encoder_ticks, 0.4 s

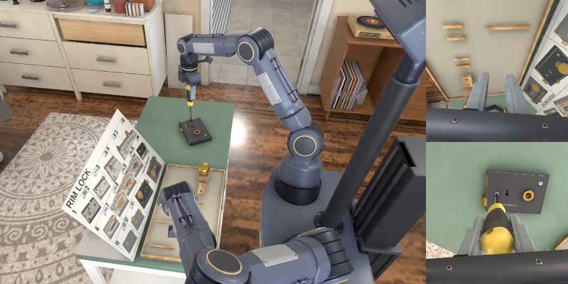R joints 13 37 -30 64 1 72 -74, 500 -505 182, 0 1 -100, -63 78 1, 33. L joints 22 49 50 111 -57 34 -34, 452 3 116, 16 -49 -86, 98 -2 19, 22. Torso joints 564. Base. Camera 290 564 948, 7 -72 -69, -99 -12 3
2191,2465,1712,2772,2063,2865,1201,33,2299,2604,2622,3311,1396,2435,1667,22,564,0,0,2048

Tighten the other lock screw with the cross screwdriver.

2121,2495,1571,2779,2167,2860,1777,0,2299,2604,2622,3310,1396,2435,1667,22,565,0,0,2048
